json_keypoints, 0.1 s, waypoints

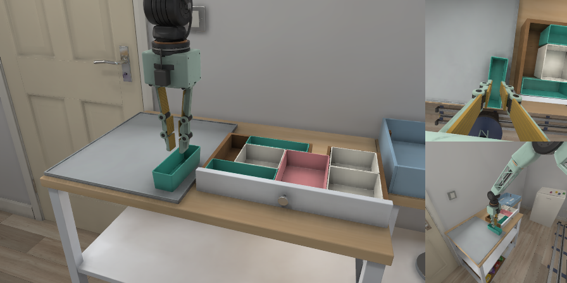R 881 -71 108, 0 0 -100, -4 -100 0, 25. Base. Camera 147 -441 493, 85 31 -43, 34 -94 -1
{"arm": {"points": [880.7, -71.1, 228.1, 881.4, -48.7, 108.1, 879.7, -94.0, 108.2]}, "base": [0.0, 0.0, 0.000]}

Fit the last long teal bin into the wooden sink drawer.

{"arm": {"points": [879.3, -72.7, 228.0, 879.7, -57.0, 108.0, 878.5, -87.7, 107.9]}, "base": [0.0, 0.4, 0.000]}
